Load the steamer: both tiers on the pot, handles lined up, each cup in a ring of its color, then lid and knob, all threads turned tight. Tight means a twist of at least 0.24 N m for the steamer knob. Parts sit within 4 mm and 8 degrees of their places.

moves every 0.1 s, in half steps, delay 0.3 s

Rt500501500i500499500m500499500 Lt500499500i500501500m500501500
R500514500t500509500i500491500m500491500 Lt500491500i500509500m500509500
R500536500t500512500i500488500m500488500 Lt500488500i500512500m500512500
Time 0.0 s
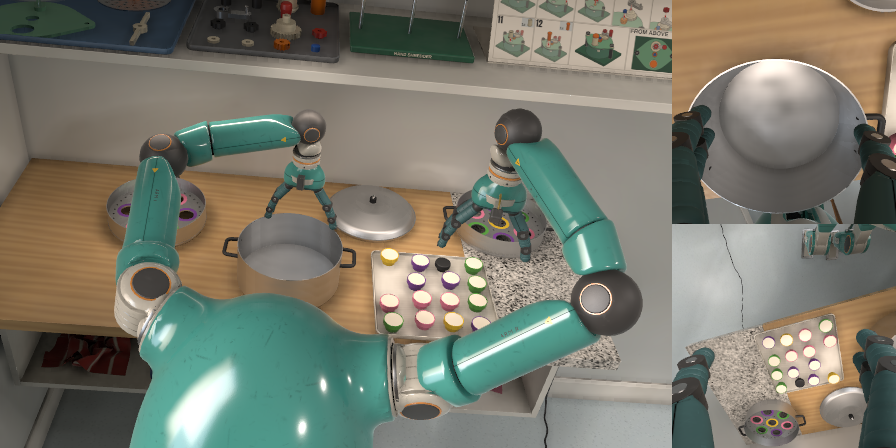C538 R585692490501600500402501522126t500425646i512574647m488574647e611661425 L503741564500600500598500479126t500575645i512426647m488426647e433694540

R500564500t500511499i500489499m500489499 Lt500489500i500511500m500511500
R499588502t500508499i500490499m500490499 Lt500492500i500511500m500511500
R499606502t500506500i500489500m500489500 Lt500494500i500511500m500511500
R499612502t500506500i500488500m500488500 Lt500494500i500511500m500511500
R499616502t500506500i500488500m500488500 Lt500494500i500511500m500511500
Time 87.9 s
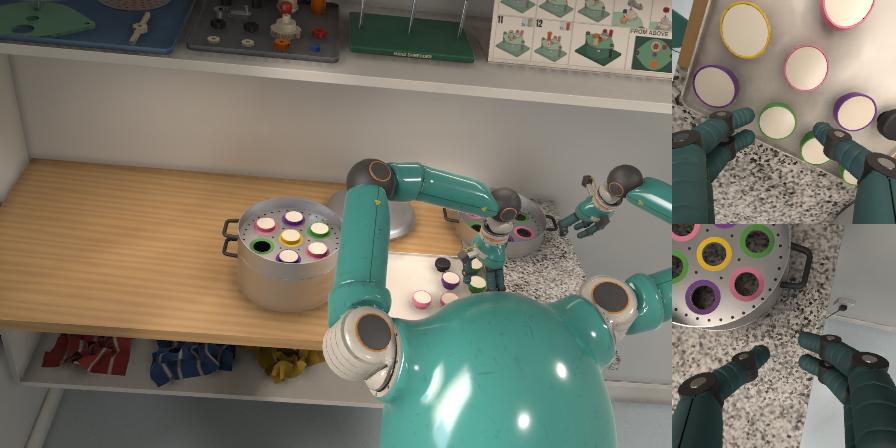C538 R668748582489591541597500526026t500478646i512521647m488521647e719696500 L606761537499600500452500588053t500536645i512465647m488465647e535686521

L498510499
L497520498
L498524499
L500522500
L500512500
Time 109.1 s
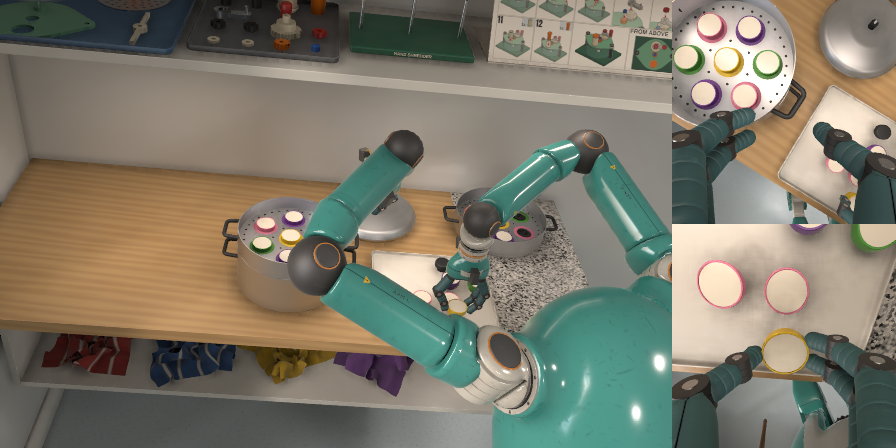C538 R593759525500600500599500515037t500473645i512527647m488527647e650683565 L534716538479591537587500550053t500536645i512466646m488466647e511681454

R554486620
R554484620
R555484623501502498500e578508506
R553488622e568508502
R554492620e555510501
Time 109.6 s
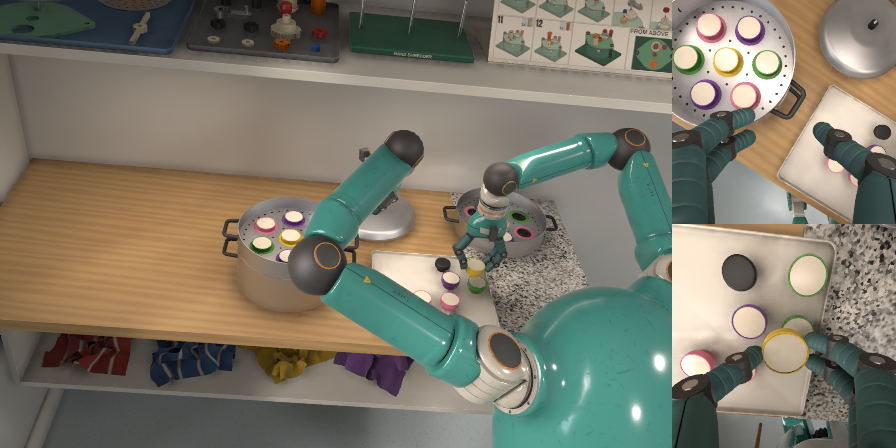C538 R607754555499600500599501515037t500473645i512527647m488527647e675684573 L534716538479591536587500550053t500536645i512466646m488466647e511681454

R555496623
R553498622
R553500619500500500500
R552504614
R542514593
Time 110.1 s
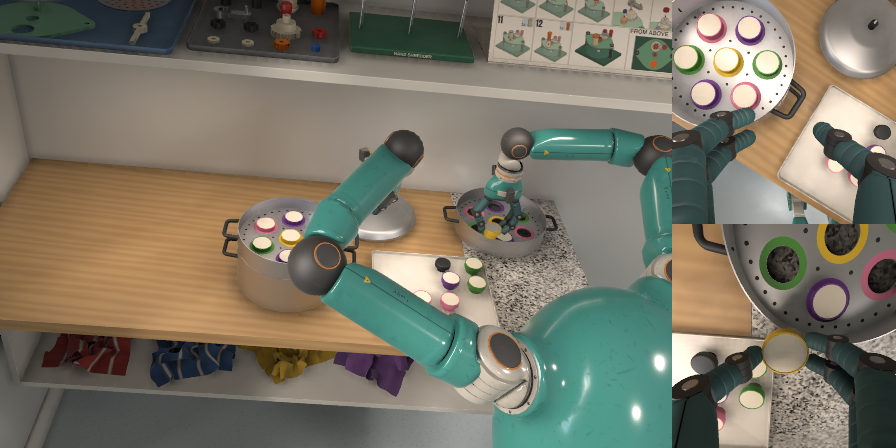C538 R622752588500600500599500514037t500473645i512527647m488527647e693687574 L534716538479591536587500550053t500536645i512466646m488466647e511681454

R529524565501500498500
R514536536
R504540512
R500528500e500502500
R498510499
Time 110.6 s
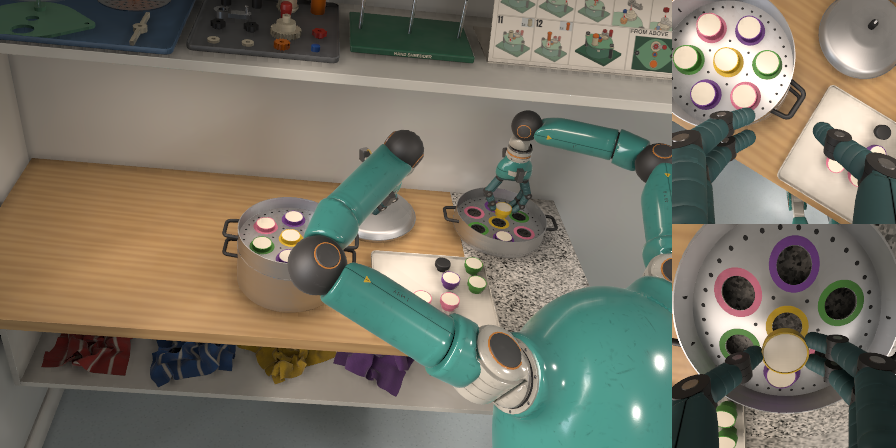C538 R633755613500600499599500514037t500473645i512527647m488527647e697693576 L534716538479591536587500550053t500536645i512466646m488466647e511681454

hold
hold
R500510500
R500520500
R500526500
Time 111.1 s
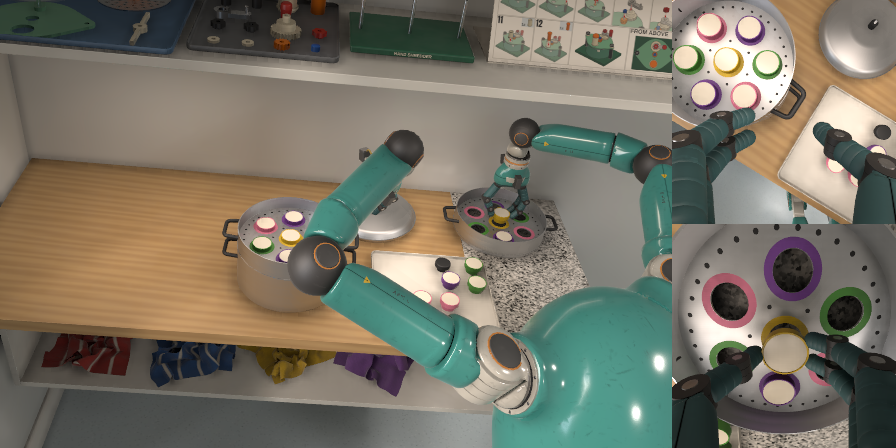C538 R633760613500600500599500514037t500473645i512527647m488527647e696694576 L534716538479591536587500550053t500536645i512466646m488466647e511681454

R500522500
R500514500
hold
hold
hold
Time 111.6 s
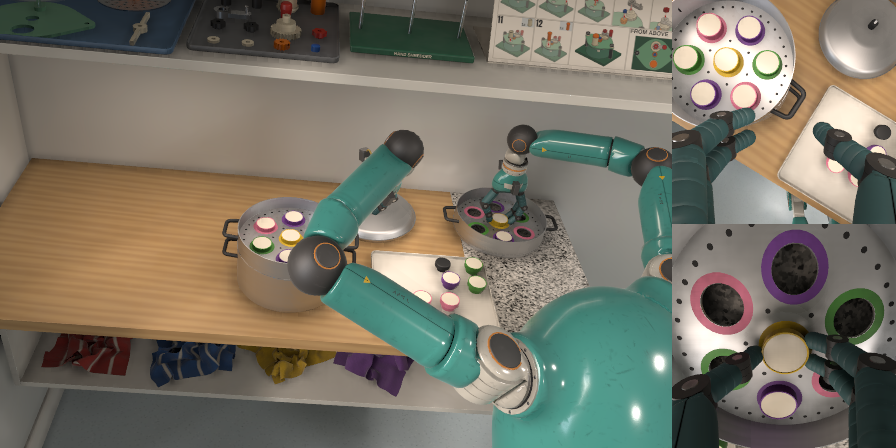C538 R633765613500600500599500514037t500473645i512527647m488527647e696696576 L534716538479591536587500550053t500536645i512466646m488466647e511681454

Rt500503499i500497499m500497499
R500498500t500499500i500499500m500499500
Rt500499500i500502500m500502500
R500496500t500498500i500503500m500503500
R500494500t500497500i500504500m500504500
R500488500t500493500i500507500m500507500
R500476500
R498462496t500496500i500504500
R486462481500496500500
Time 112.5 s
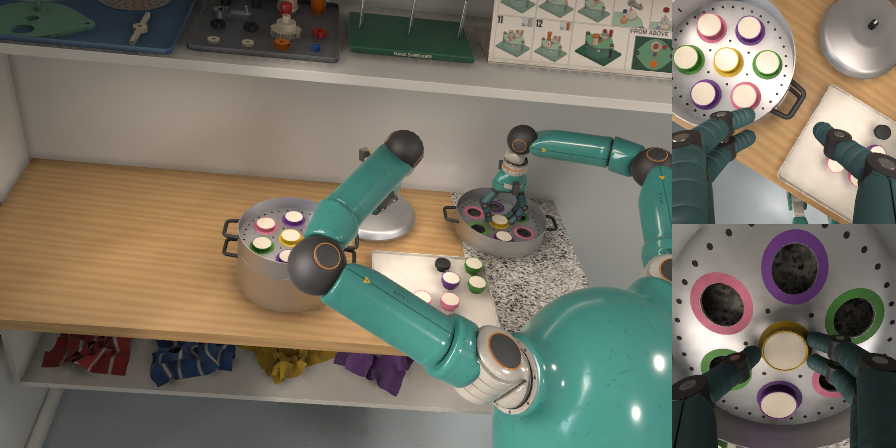C538 R633764613500600500599500514043t500470645i512530647m488530647e696696576 L534716538479591536587500550053t500536645i512466646m488466647e511681454

R472470460500492500500
R457482435500484500500
R445490417500478500500
R435498406500474500500e467484499
R435500404500472500500
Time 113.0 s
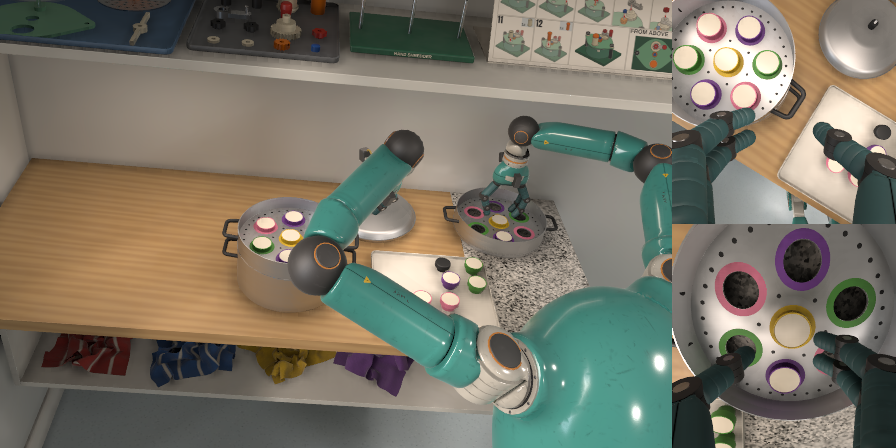C538 R630757609500600500599500516054t500464645i512535647m488535647e696693576 L534716538479591536587500550053t500536645i512466646m488466647e511681454

R434502401500472500500
R434506401497472501500
R435510404497474501500
R436516405500474500500e431498495
R440520410500474500500e429496491
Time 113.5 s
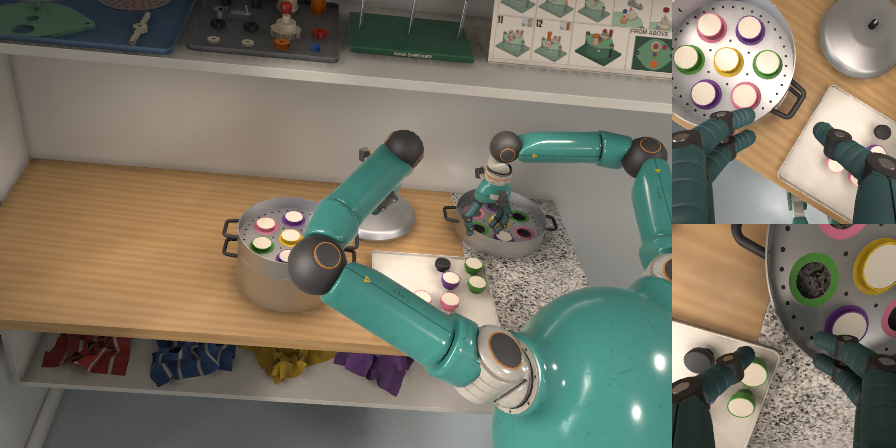C538 R614756584500600501592500539054t500464645i512535647m488535647e686690576 L534716538479591536587500550053t500536645i512466646m488466647e511681454

R445520417500476500500
R456516437499482502500
R471512457499488502500
R486506478
R496502492500498500500
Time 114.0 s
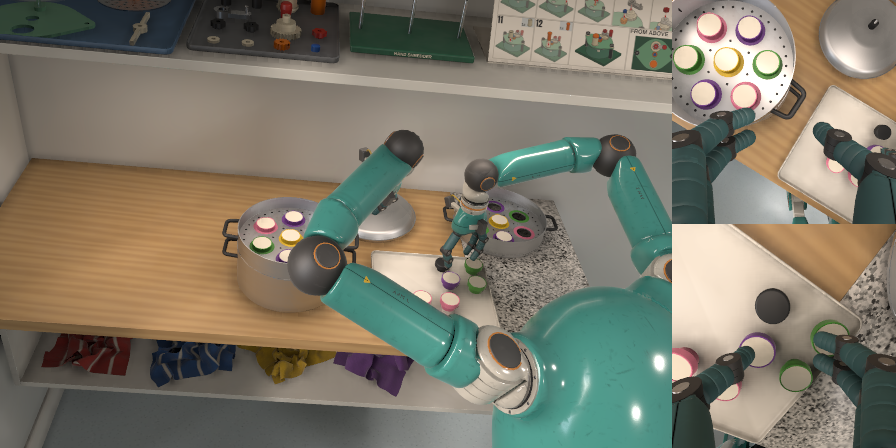C538 R597760560500600501580499560054t500464645i512535647m488535647e668689574 L534716538479591536587500550053t500536645i512466646m488466647e511681454

hold
hold
R503512502
R504526501
R504530501
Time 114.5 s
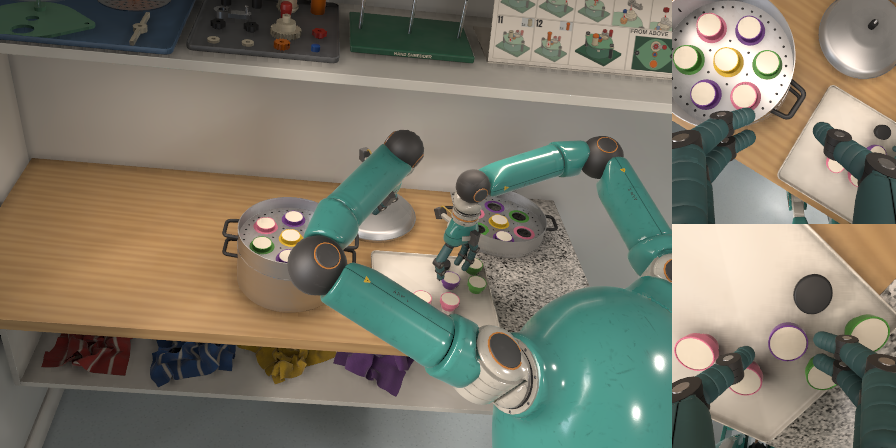C538 R593761554500600500576500564054t500464645i512535647m488535647e663690573 L534716538479591536587500550053t500536645i512466646m488466647e511681454

R503524499
R500512500
hold
hold
hold
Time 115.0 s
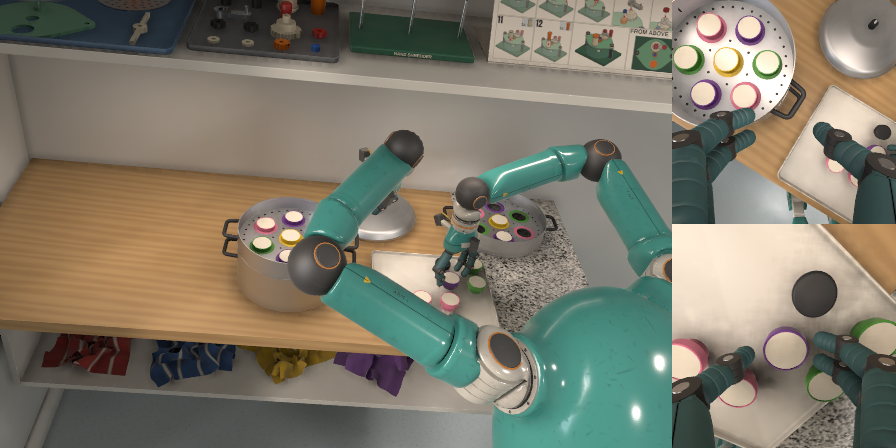C538 R594767554500600500576500564054t500464645i512535647m488535647e663693574 L534716538479591536587500550053t500536645i512466646m488466647e511681454

R500502500t500508500i500491500m500491500
R500504500t500512500i500488500m500488500
Rt500512500i500488500m500488500
Rt500503499i500497499m500497499
Rt500505498i500497498m500496498
Rt500506498i500496498
Rt500507498i500495499m500494499
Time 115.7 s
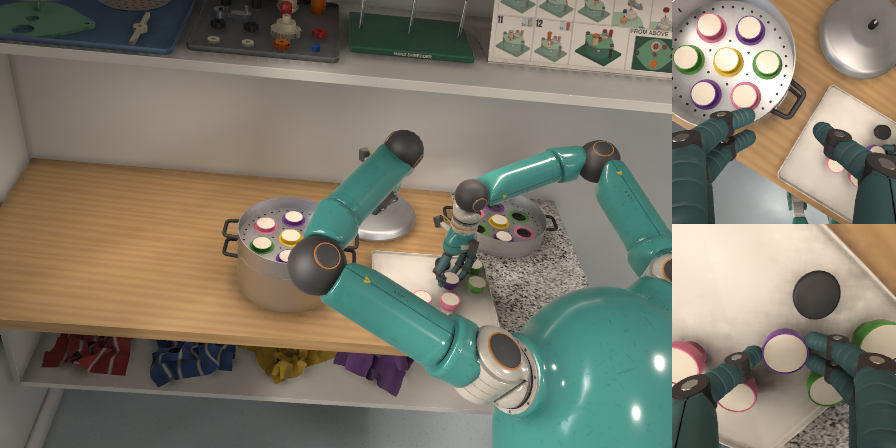C538 R594767554500600500576500564038t500472646i512527647m488527647e663693574 L534716538479591536587500550053t500536645i512466646m488466647e511681454

R500494500
R501476503
R503456509500502500500
R517448533500512500500
R532450560500526500500
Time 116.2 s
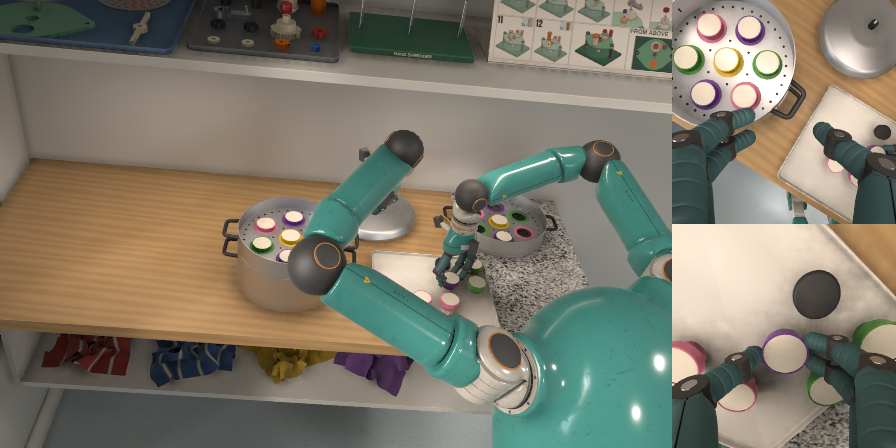C538 R594767554500600500576500564037t500472645i512526646m488527647e663693574 L534716538479591536587500550053t500536645i512466646m488466647e511681454

R547458589500538500500e562482505
R554466606500546500500e563484503
R558474615500550500500
R561484618500552500500
R561496618500552500500
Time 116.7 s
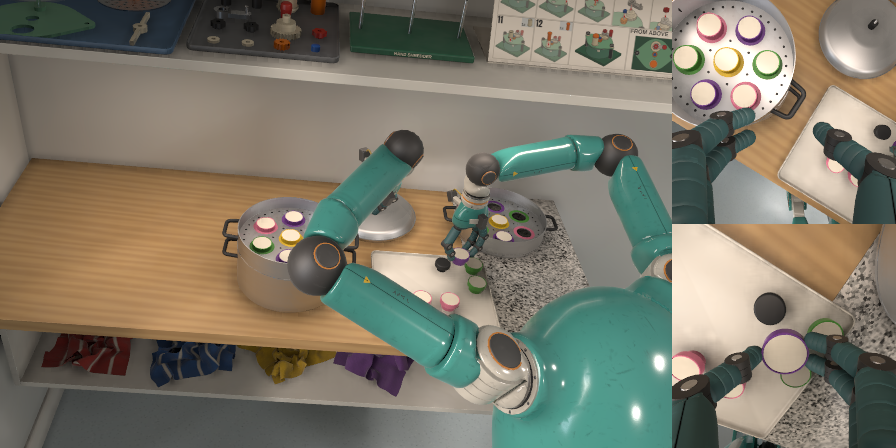C538 R600755566500600500586500550037t500472645i512526646m488527647e673688574 L534716538479591536587500550053t500536645i512466646m488466647e511681454

R559498616501550498500
R560500619501552498500
R559500616503552499500e513508502
R559500616502550501500e504506501
R555502609502546501500
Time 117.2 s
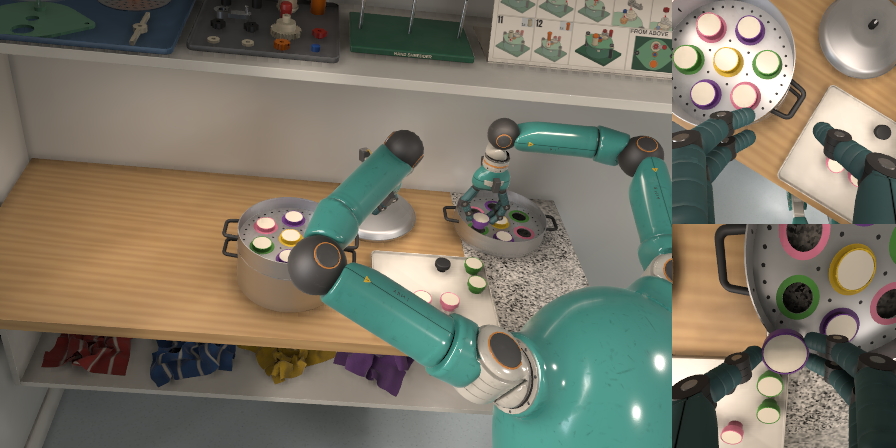C538 R616751597500600499600500505037t500472645i512526646m488527647e686689576 L534716538479591536587500550053t500536645i512466646m488466647e511681454

R547514589501534498500
R531526562501520498500
R514536533500510500500
R506540513
R500528500
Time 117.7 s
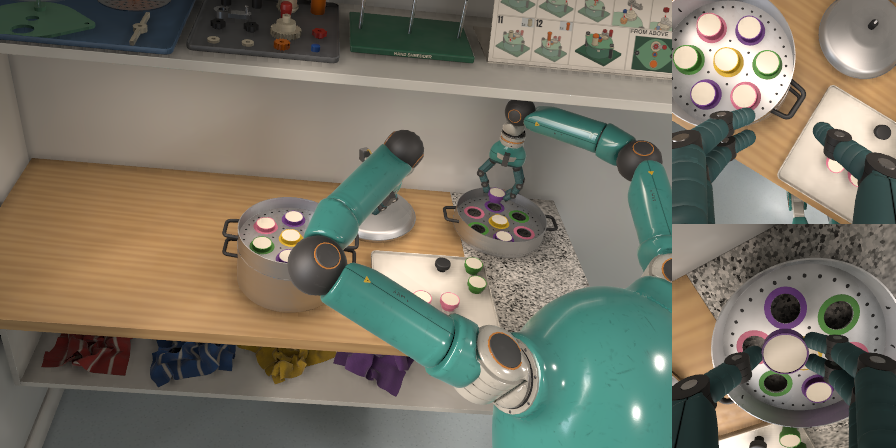C538 R632753627500600499593500463037t500472645i512526646m488527647e686693577 L534716538479591536587500550053t500536645i512466646m488466647e511681454

R498510499503500499500
hold
hold
R500508500
R501520503
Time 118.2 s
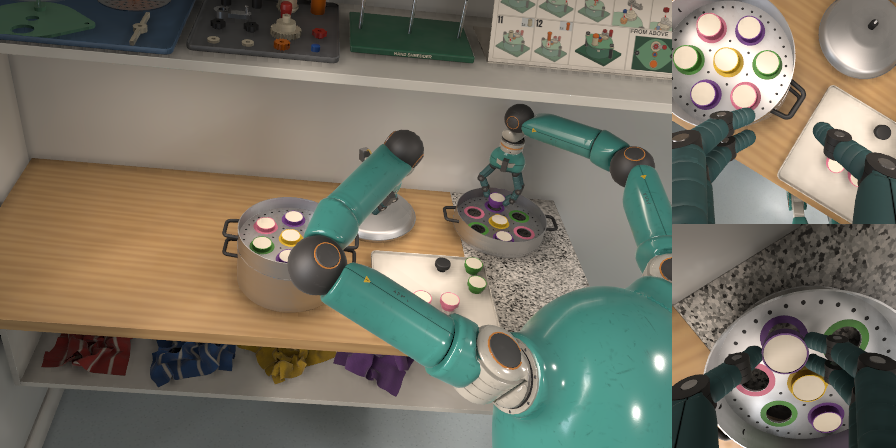C538 R634760631500600500591500459037t500472645i512526646m488527647e685697578 L534716538479591536587500550053t500536645i512466646m488466647e511681454

R501526503
R500522500
R498512499
R500504500
hold
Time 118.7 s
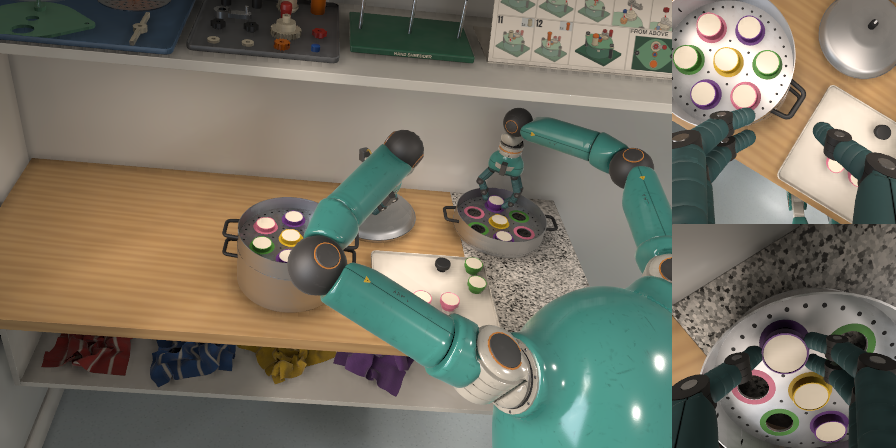C538 R634763631500600500591500459037t500472645i512526646m488527647e685699578 L534716538479591536587500550053t500536645i512466646m488466647e511681454

hold
Rt500503499i500498499m500497499
R500498500t500499500i500499500m500499500
Rt500499500i500502500m500502500
Rt500498500i500503500m500503500
R500494500t500497500i500504500m500504500
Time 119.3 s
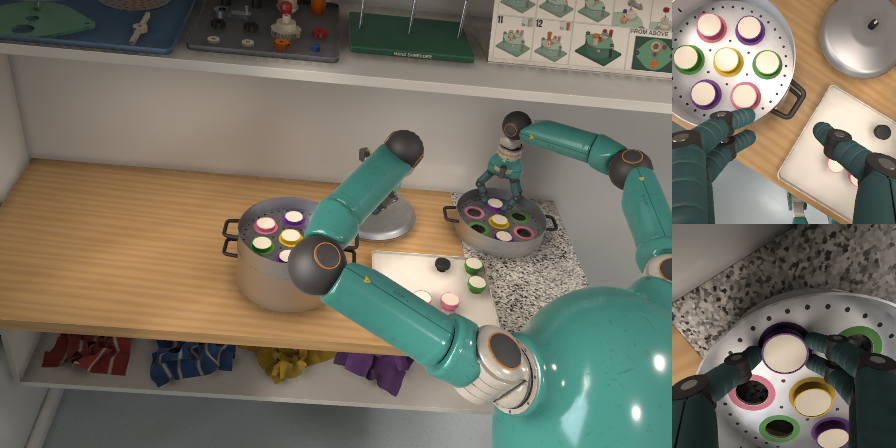C538 R634765631500600500591500459038t500472645i512527646m488527647e685700578 L534716538479591536587500550053t500536645i512466646m488466647e511681454

R500488500t500494500i500507500m500507500
R498472499
R497460493m500504500
R489460469500504500500
R479472441500508500500
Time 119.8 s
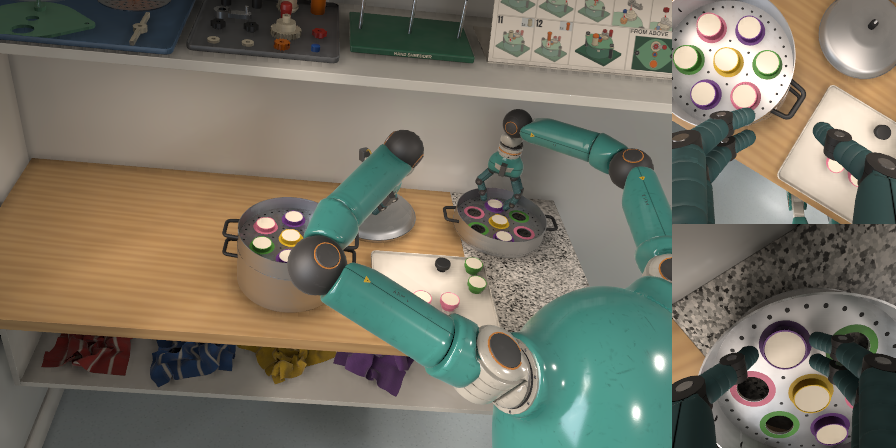C538 R634763631500600500591500459049t500467645i512532646m488533647e685699578 L534716538479591536587500550053t500536645i512466646m488466647e511681454

R468484414500514500500
R461494392500518500500
R458498383500520500500e513474492
R456500379500520500500e501472491
R454500378500522500500e488474492
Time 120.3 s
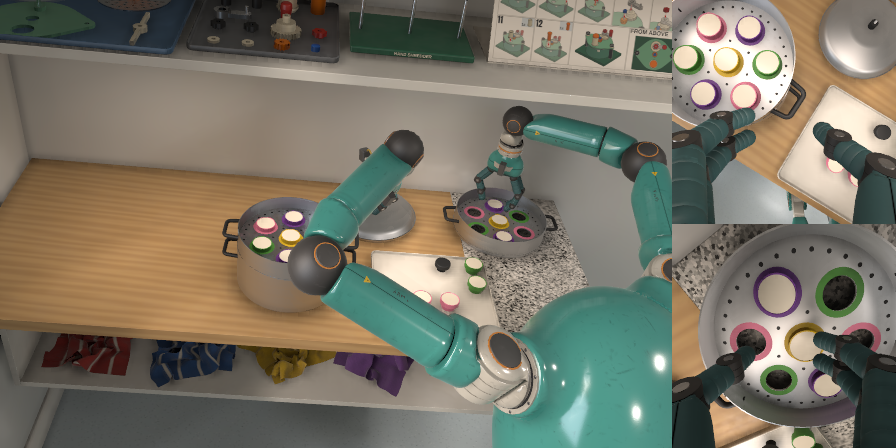C538 R628755617500600501588500452053t500465645i512535646m488535647e689693577 L534716538479591536587500550053t500536645i512466646m488466647e511681454

R456502379497522501500
R457510385497520501500
R463520396500518500500
R471528421500516500500
R483530450497512501500
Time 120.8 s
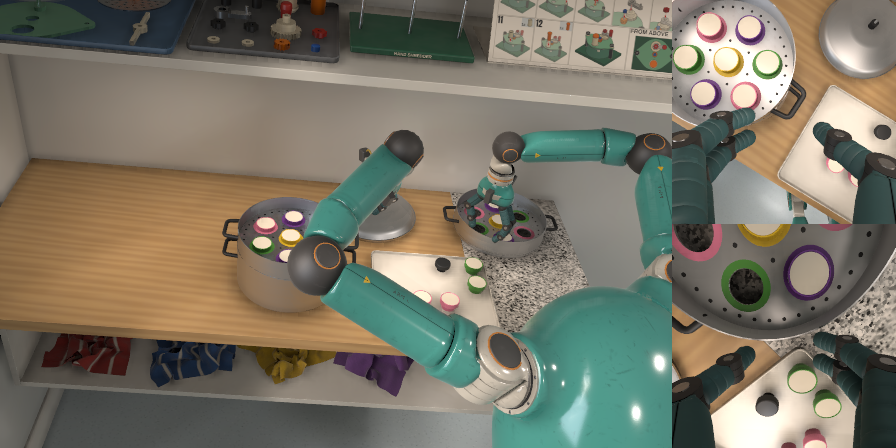C538 R616756584500600500577500436053t500465645i512535646m488535647e689686574 L534716538479591536587500550053t500536645i512466646m488466647e511681454

R491520477
R497508493
hold
hold
R499512502
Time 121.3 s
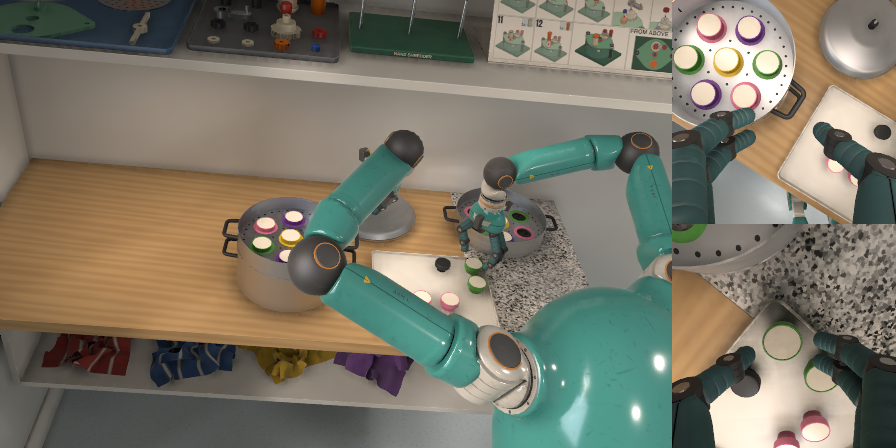C538 R610762569500600500570500429053t500465645i512535646m488535647e682686575 L534716538479591536587500550053t500536645i512466646m488466647e511681454

R498524503
R498528503
R499522502
R500512500
hold
hold
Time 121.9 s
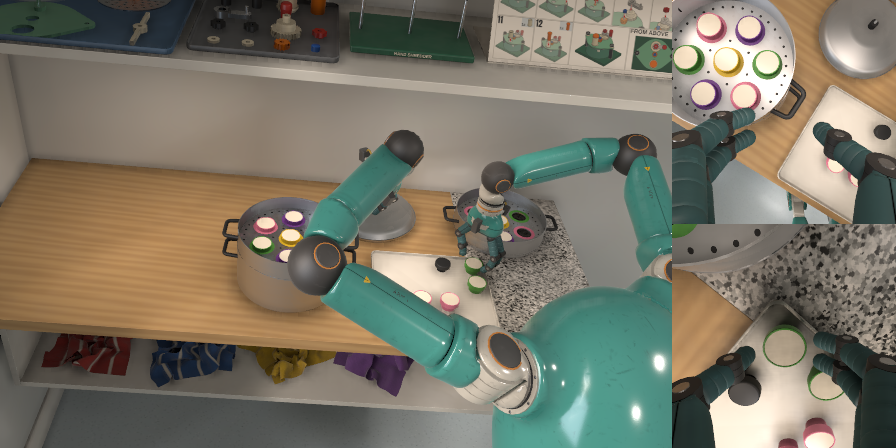C538 R610766569500600500570500429053t500465645i512535646m488535647e681689575 L534716538479591536587500550053t500536645i512466646m488466647e511681454

R500502500t500504500i500496500m500495499
R500504500t500512500i500488500m500488499
R500504500m500488500
Rt500501500i500499500m500499500
Rt500503499i500498499m500498499
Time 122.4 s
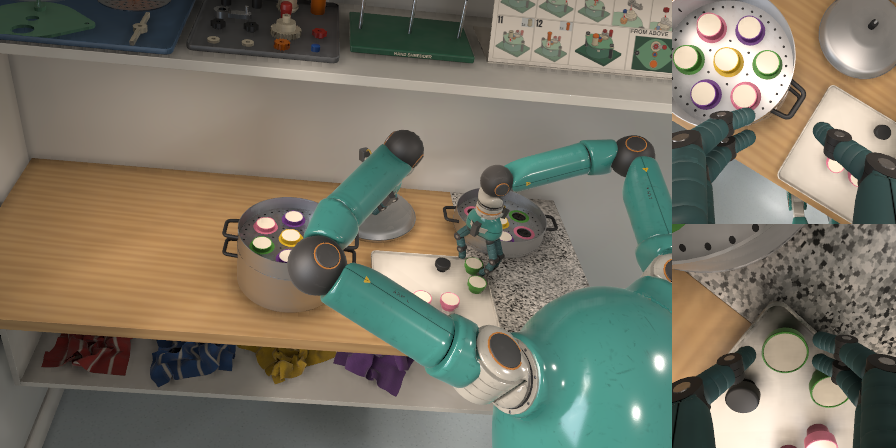C538 R610767569500600500570500429049t500467645i512533646m488533646e681689576 L534716538479591536587500550053t500536645i512466646m488466647e511681454

Rt500506498i500497499m500496499
hold
R500494500t500506499i500495499m500495499e499492497
R500472500e502482494
R502448504502502501500e511472491
R512434518500510500500
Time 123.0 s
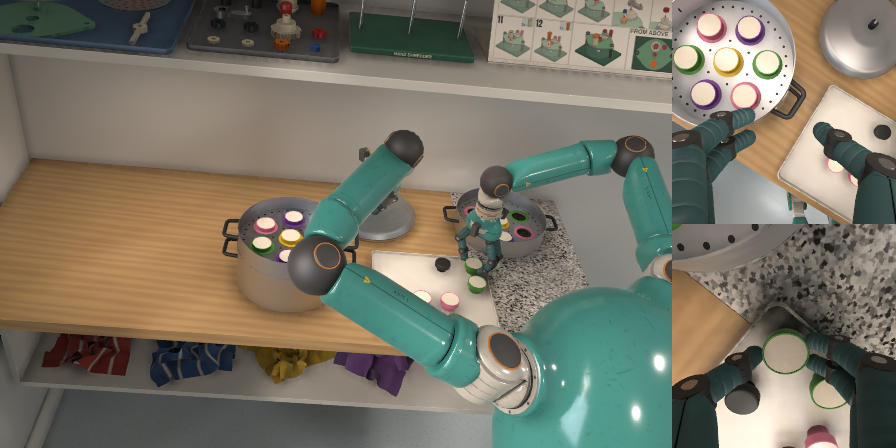C538 R610768569500600499570500429038t500473645i512527646m488527646e681690576 L534716538479591536587500550053t500536645i512466646m488466647e511681454

R526434537500520500500
R546452562500528500500
R560472583500532500500
R570490600500536500500
R574498605501536498500
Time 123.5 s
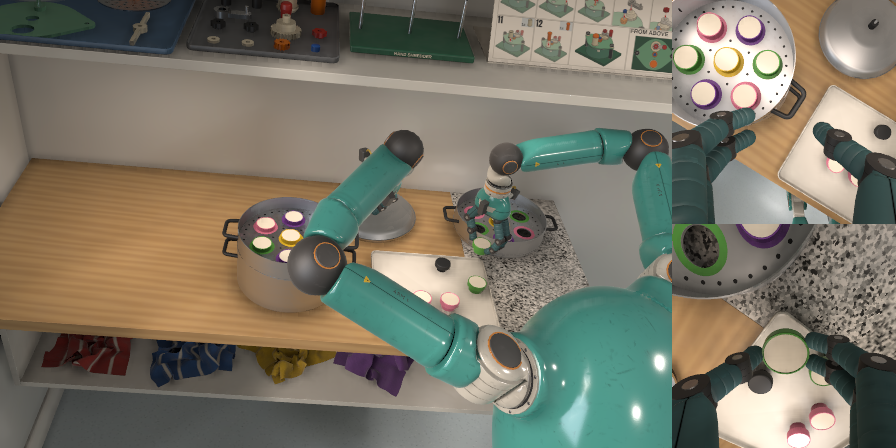C538 R614753575499600500563500422037t500473645i512527646m488527646e685684574 L534716538479591536587500550053t500536645i512466646m488466647e511681454

R576500606501538498500e542508494
R575500603500538500500e532506495
R574500602500536500500
R570504597501534498500
R558516579501526498500
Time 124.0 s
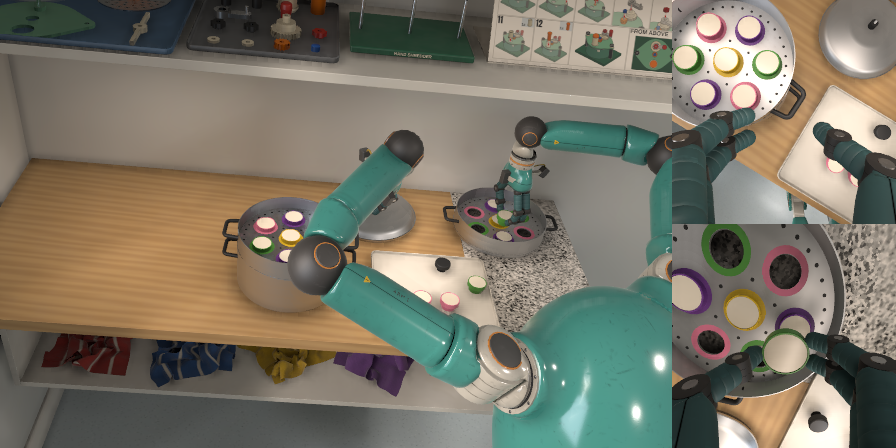C538 R633751602500600500533500406037t500473645i512527646m488527646e700686573 L534716538479591536587500550053t500536645i512466646m488466647e511681454

R538526554503514499500
R519536529503506499500
R506540509
R500526500500500500500
hold
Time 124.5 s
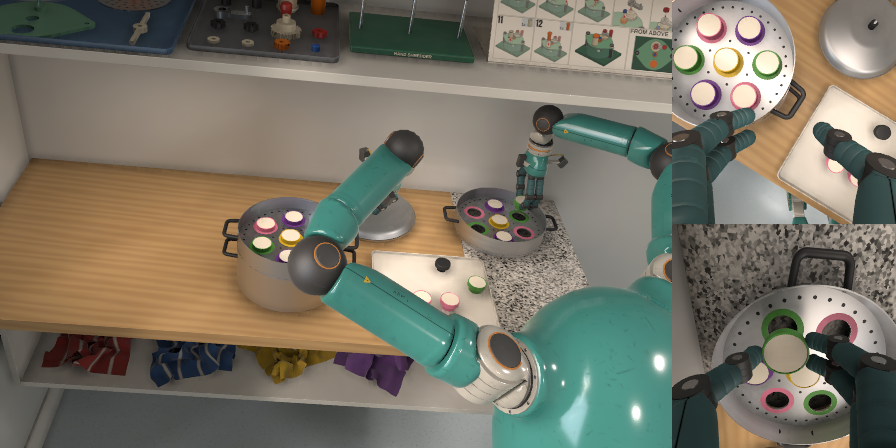C538 R648755622500600500510500401037t500473645i512527646m488527646e703690573 L534716538479591536587500550053t500536645i512466646m488466647e511681454

R498500499
hold
R500502500
R501510498
R502518497
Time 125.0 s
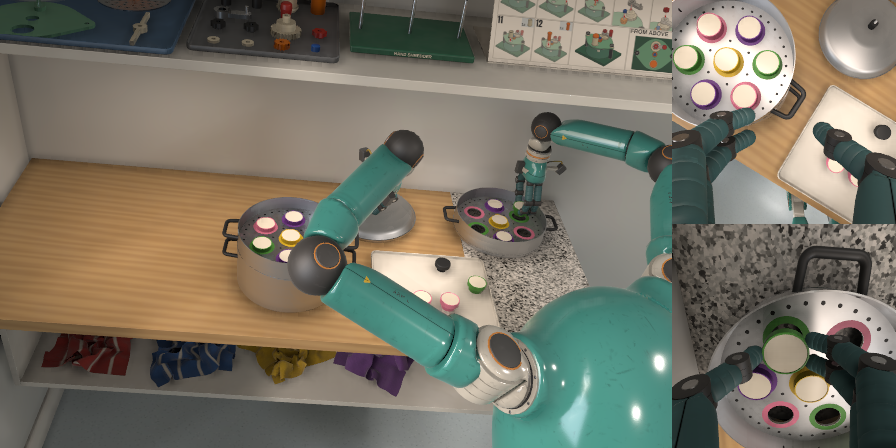C538 R649760623500600500510500401037t500473645i512527646m488527646e703692574 L534716538479591536587500550053t500536645i512466646m488466647e511681454

R501522498
R500522500
R500514500
R500506500
hold
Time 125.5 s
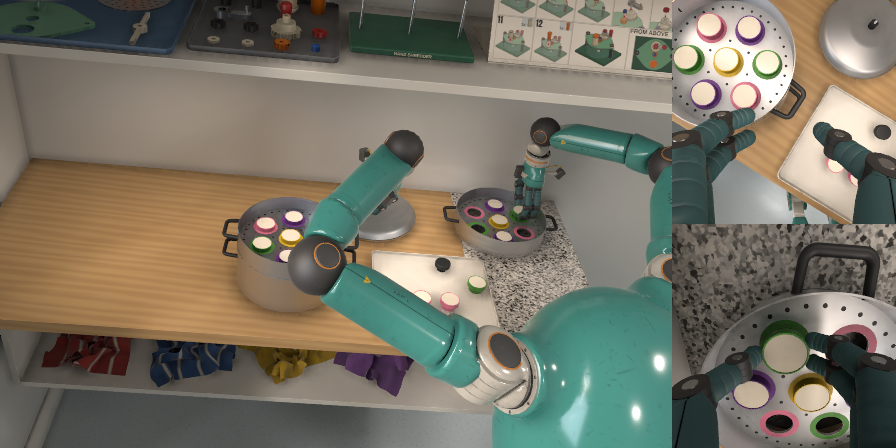C538 R649764622500600500510500401037t500473645i512527646m488527646e704693574 L534716538479591536587500550053t500536645i512466646m488466647e511681454

hold
R500498500t500504499i500497500
Rt500502500i500499500m500499500
Rt500499500i500501500m500501500
R500498500t500498500i500502500m500502500
R500494500t500497500i500503500m500503500
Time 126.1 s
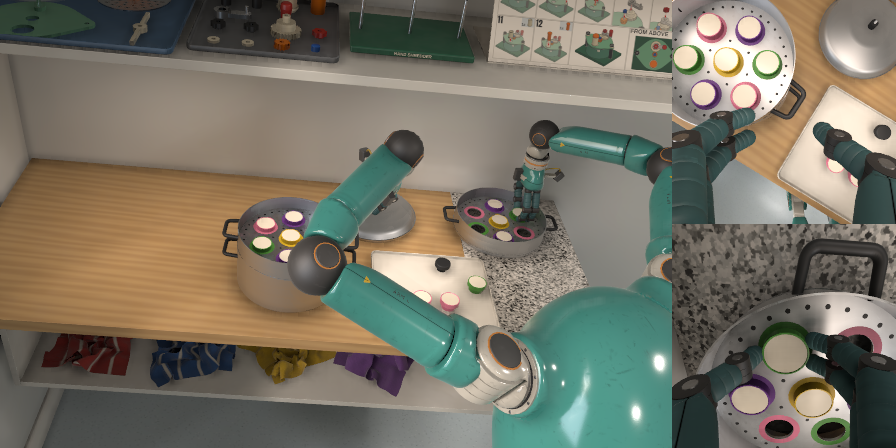C538 R649765622500600500510500401038t500473645i512527647m488527646e703694574 L534716538479591536587500550053t500536645i512466646m488466647e511681454

R500488500t500496500i500504500m500504500
R499472497t500494500i500505500m500505500
R496458492500498500500
R484460473500490500500i500503500m500503500e503478492
R469470448500482500500e504474491
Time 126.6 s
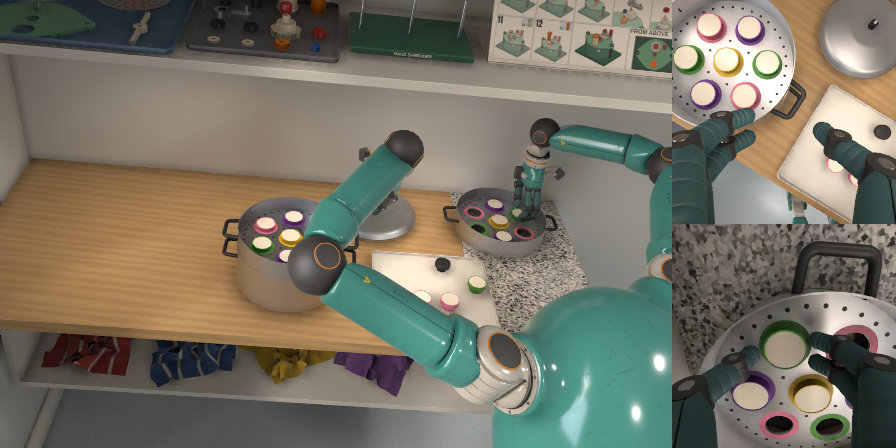C538 R649763622500600500510500401046t500468646i512531647m488531646e704693574 L534716538479591536587500550053t500536645i512466646m488466647e511681454

R455484420500468500500t500499500
R444494400500458500500
R439500390500452500500
R436498390500452500500
R436500387498452499500e466488504
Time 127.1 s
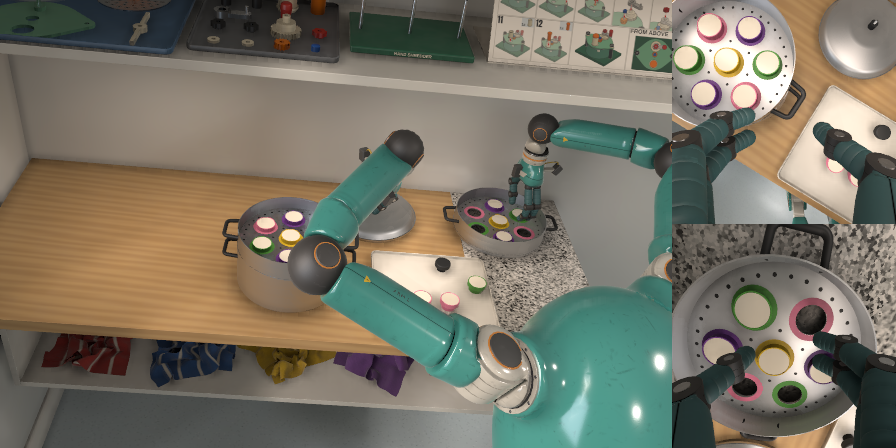C538 R641755609500600500528500404053t500464645i512534647m488534646e705688572 L534716538479591536587500550053t500536645i512466646m488466647e511680454

R436502387497452501500e455484503
R437508389497452501500e446488505
R438514391498452499500e436490506
R442522396498454499500
R444526403499456502500
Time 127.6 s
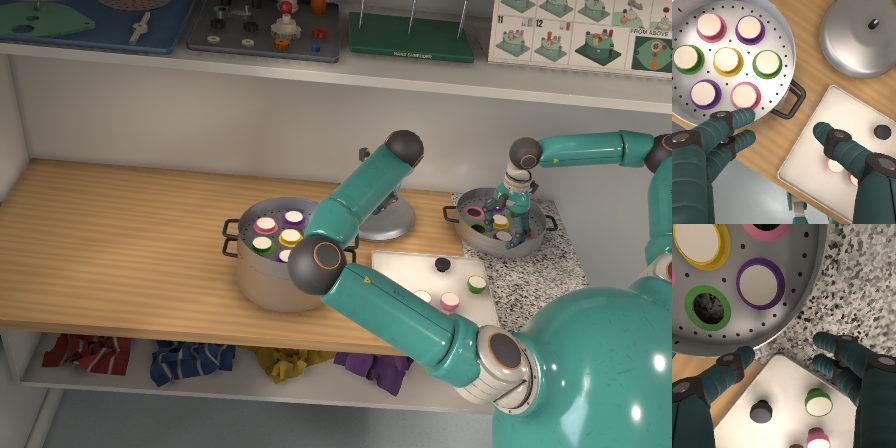C538 R624755579500600501567500426053t500464645i512534647m488535646e698685573 L534716538479591536587500550053t500536645i512466646m488466647e511681454

R457524423499466502500
R469518448499476502500
R486510474
R496504492500496500500
R500500500
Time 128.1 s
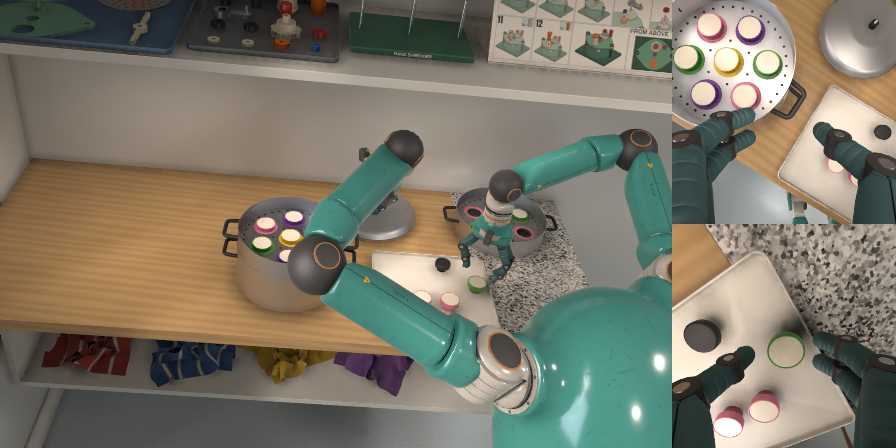C538 R610761554500600501590500456053t500464645i512534647m488535646e680684574 L534716538479591536587500550053t500536645i512466646m488466647e511681454

hold
R500500500
R501510503
R502522504
R503526502
R500522500
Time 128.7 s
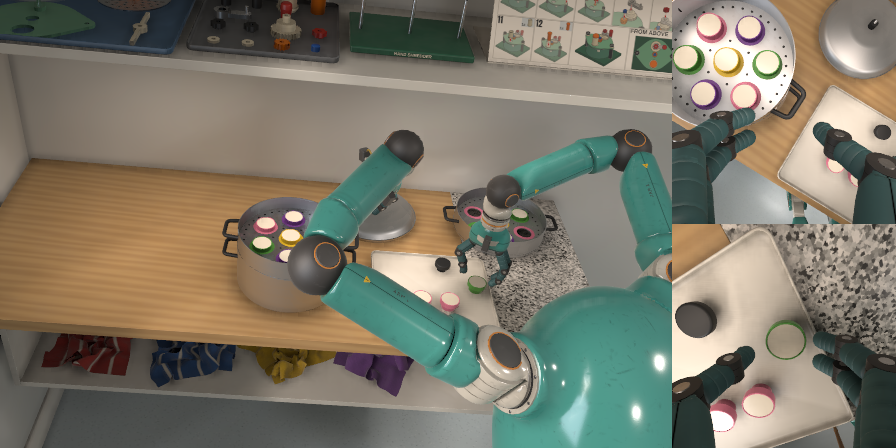C538 R609762552500600501591500459053t500464645i512534647m488535646e677685574 L534716538479591536587500550053t500536645i512466646m488466647e511681454

R500514500
hold
hold
hold
R500502500t500508500i500492500m500492500
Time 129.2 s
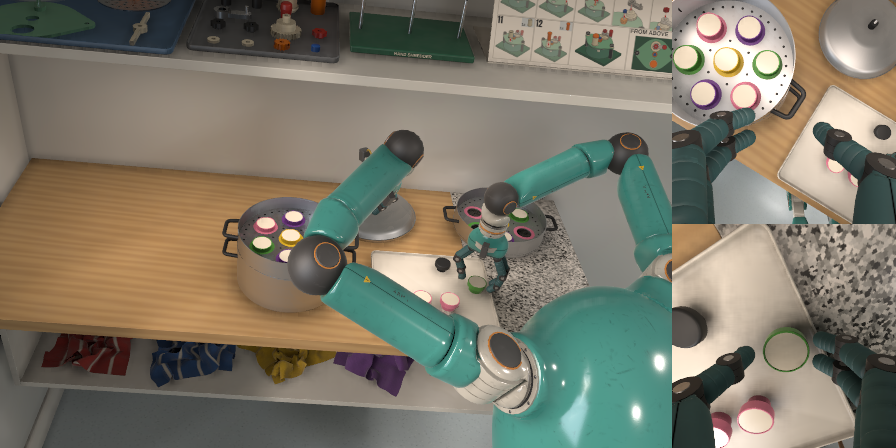C538 R609767552500600501591500459053t500464645i512534647m488535646e676688575 L534716538479591536587500550053t500536645i512466646m488466647e511681454

Rt500512500i500488500m500488500
R500502500t500512500i500489500m500488500
Rt500503500i500498500m500498500
Rt500505498i500498499m500497499
Ri500497498
Rt500508498i500494499m500493499
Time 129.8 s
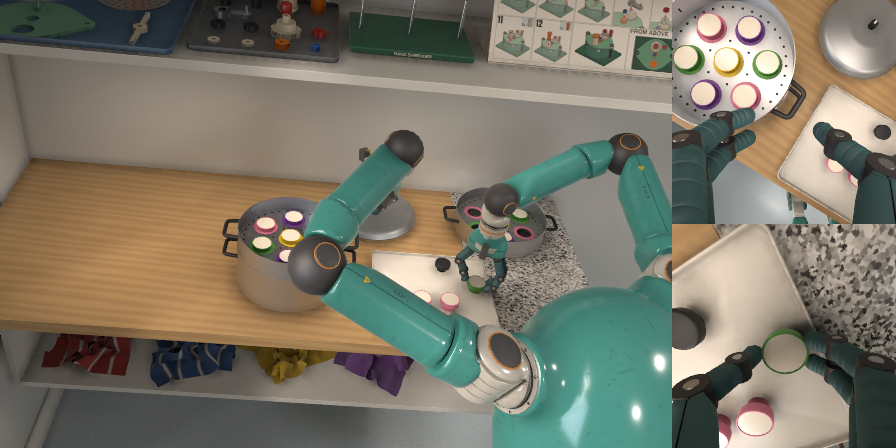C538 R609767552500600501591500459038t500472646i512527647m488528647e676688575 L534716538479591536587500550053t500536645i512466646m488466647e511681454

R500498500498498499500
R501490510498486499500i500494499e506494499
R503482524500470500500e516492498
R507474536500452500500e526496501
R509468544500438500500e528502502
R507460550500430500500e531498501
R511462553498428499500e526500501
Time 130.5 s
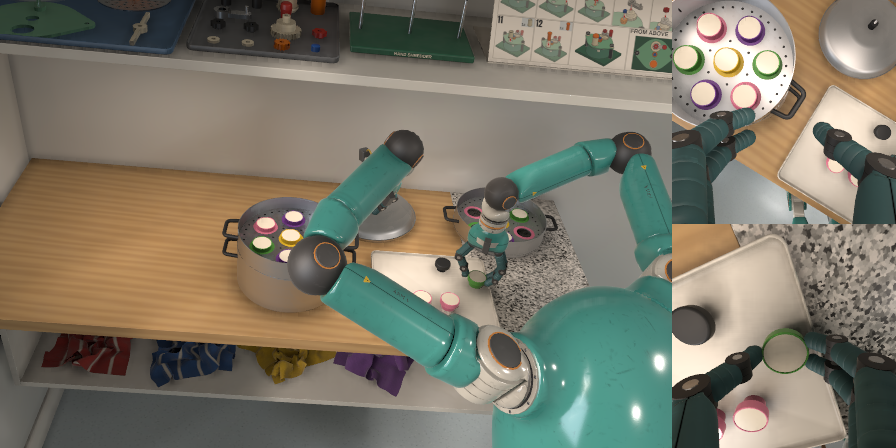C538 R610765556500600500596500473037t500472646i512526647m488527647e678687575 L534716538479591536587500550053t500536645i512466646m488466647e511681454

R509462554498426499500e522500500
R510468557498424499500e519502501
R511474560500424500500
R509478562500426500500
R511488563500426500500
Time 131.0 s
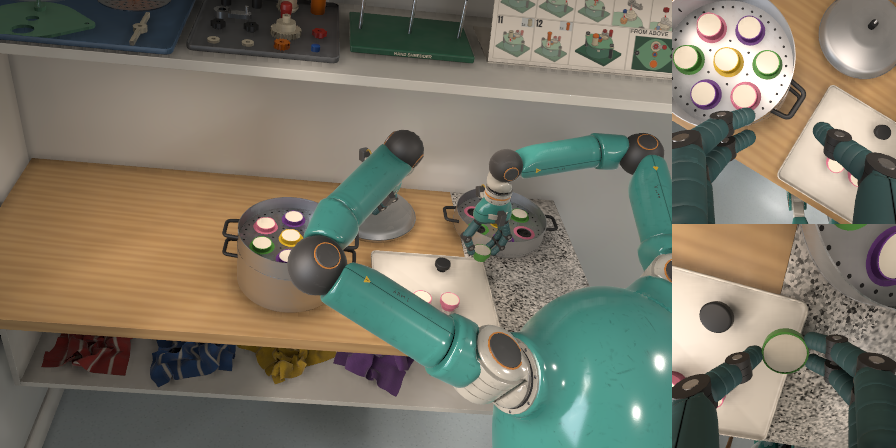C538 R612755570500600500593500538037t500472646i512526647m488527647e685687575 L534716538479591536587500550053t500536645i512466646m488466647e511681454

R510494564500426500500
R512498565500426500500
R510500564500428500500e498510503
R510502564500428500500
R509506562500430500500
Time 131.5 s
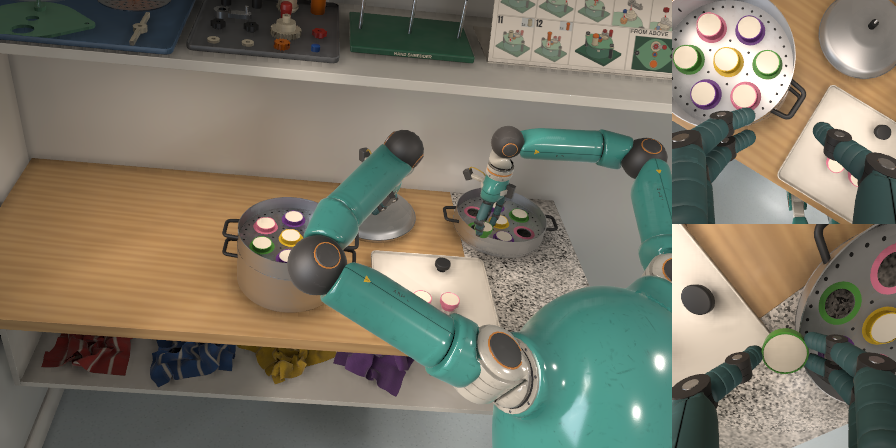C538 R615751587500600500548500588037t500472646i512526647m488527647e688690576 L534716538479591536587500550053t500536645i512466646m488466647e511681454

R509516552500450500500
R508524542500468500500
R503534524
R499538509
R500528500
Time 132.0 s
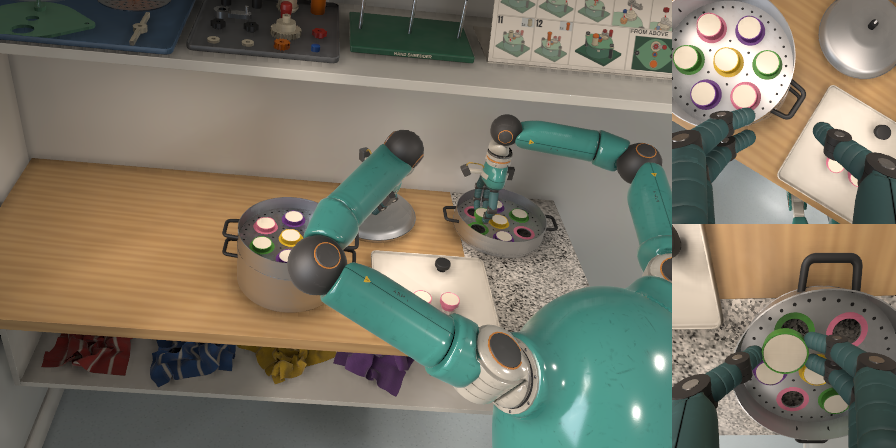C538 R618753603500600499494501600037t500472646i512526647m488527647e687694577 L534716538479591536587500550053t500536645i512466646m488466647e511681454

hold
hold
hold
R500510500
R498522499
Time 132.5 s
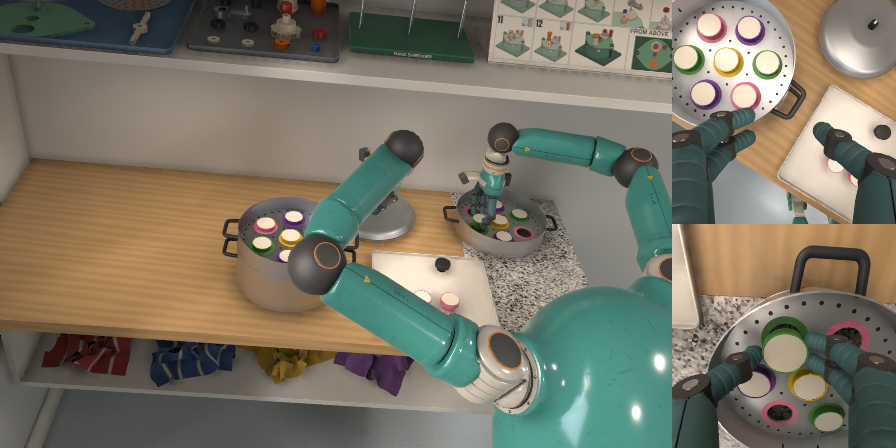C538 R618760605500600500490500600037t500472646i512526647m488527647e687698578 L534716538479591536587500550053t500536645i512466646m488466647e511681454

R498528499500498500500
R500524500
R500514500
hold
hold
Rt500504499i500497499m500497499
